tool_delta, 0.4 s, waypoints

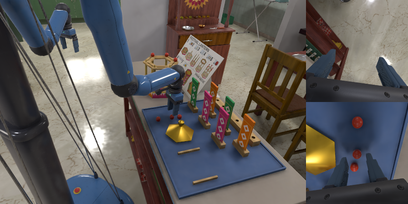R 124 671 881, 0 100 0, -44 0 90, 42. L -501 490 1260, 0 100 0, -87 0 49, 94. Base. Camera 1535, 2 57 82, 100 -3 0

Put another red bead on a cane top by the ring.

R501500541500500500500 L500500500 B500500500
